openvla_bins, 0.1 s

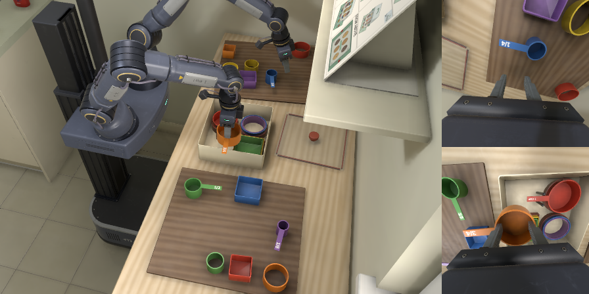R 28 -56 1364, 0 65 76, 17 -75 64, 56. L 265 -330 1625, 25 61 75, -11 -75 65, 38. Base. Camera 1143, 0 -65 -76

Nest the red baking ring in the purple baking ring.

127 119 135 128 128 128 138 135 116 139 129 128 124 89 128 128 128
